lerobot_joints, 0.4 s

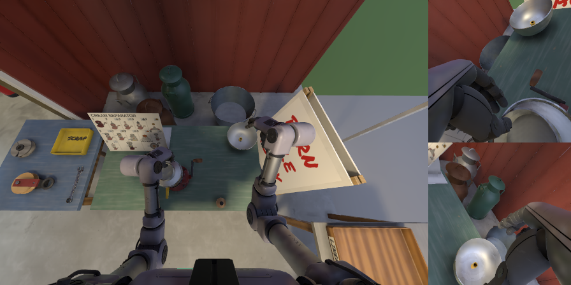R joints 15 -8 123 10 -105 -25, 480 -189 394, 0 0 -100, 87 50 0, 96, tips 15 -12 123, 26 105 124, 5 106 125, -16 106 122, -40 102 103. L joints -7 -1 125 13 -93 -27, 382 232 276, -12 8 -99, -86 50 14, 15, tips 15 -32 124, 22 -62 125, 5 -62 125, -11 -40 66, -27 -38 59. Torso joints 619. Base. Head 0 69. Camera 216 0 987, 36 0 -93, 0 -100 0
{"right_j1.pos": 14.6, "right_j2.pos": -8.0, "right_j3.pos": 122.8, "right_j4.pos": 10.2, "right_j5.pos": -104.7, "right_j6.pos": -24.8, "right_grip.pos": 100, "right_thumb_x.pos": 15.0, "right_thumb_y.pos": -12.1, "right_thumb_z.pos": 123.0, "right_index_x.pos": 25.9, "right_index_y.pos": 105.5, "right_index_z.pos": 124.4, "right_middle_x.pos": 5.0, "right_middle_y.pos": 106.4, "right_middle_z.pos": 125.3, "right_ring_x.pos": -16.1, "right_ring_y.pos": 106.2, "right_ring_z.pos": 121.7, "right_little_x.pos": -39.7, "right_little_y.pos": 102.1, "right_little_z.pos": 103.2, "left_j1.pos": -6.6, "left_j2.pos": -0.5, "left_j3.pos": 125.0, "left_j4.pos": 13.4, "left_j5.pos": -92.7, "left_j6.pos": -26.7, "left_grip.pos": 15, "left_thumb_x.pos": 15.0, "left_thumb_y.pos": -32.1, "left_thumb_z.pos": 123.9, "left_index_x.pos": 21.8, "left_index_y.pos": -62.1, "left_index_z.pos": 125.0, "left_middle_x.pos": 5.0, "left_middle_y.pos": -61.8, "left_middle_z.pos": 125.0, "left_ring_x.pos": -11.3, "left_ring_y.pos": -40.1, "left_ring_z.pos": 65.8, "left_little_x.pos": -27.1, "left_little_y.pos": -38.1, "left_little_z.pos": 59.2, "t1.pos": 619.5, "forward.pos": 0.0, "left.pos": 0.0, "turn_left.pos": 0.0, "pan.pos": 0.0, "tilt.pos": 68.8}

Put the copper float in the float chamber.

{"right_j1.pos": 14.6, "right_j2.pos": -8.1, "right_j3.pos": 122.8, "right_j4.pos": 10.2, "right_j5.pos": -104.8, "right_j6.pos": -24.8, "right_grip.pos": 100, "right_thumb_x.pos": 15.0, "right_thumb_y.pos": -12.0, "right_thumb_z.pos": 123.1, "right_index_x.pos": 25.9, "right_index_y.pos": 105.4, "right_index_z.pos": 124.4, "right_middle_x.pos": 5.0, "right_middle_y.pos": 106.3, "right_middle_z.pos": 125.3, "right_ring_x.pos": -16.1, "right_ring_y.pos": 106.2, "right_ring_z.pos": 121.8, "right_little_x.pos": -39.7, "right_little_y.pos": 102.0, "right_little_z.pos": 103.2, "left_j1.pos": -5.7, "left_j2.pos": 19.0, "left_j3.pos": 125.9, "left_j4.pos": 27.1, "left_j5.pos": -88.0, "left_j6.pos": -10.1, "left_grip.pos": 25, "left_thumb_x.pos": 15.0, "left_thumb_y.pos": -27.5, "left_thumb_z.pos": 123.9, "left_index_x.pos": 21.8, "left_index_y.pos": -66.9, "left_index_z.pos": 125.1, "left_middle_x.pos": 5.0, "left_middle_y.pos": -66.4, "left_middle_z.pos": 125.0, "left_ring_x.pos": -11.6, "left_ring_y.pos": -40.8, "left_ring_z.pos": 65.1, "left_little_x.pos": -27.3, "left_little_y.pos": -38.0, "left_little_z.pos": 58.6, "t1.pos": 619.4, "forward.pos": 0.0, "left.pos": 0.0, "turn_left.pos": 0.0, "pan.pos": -0.1, "tilt.pos": 68.7}
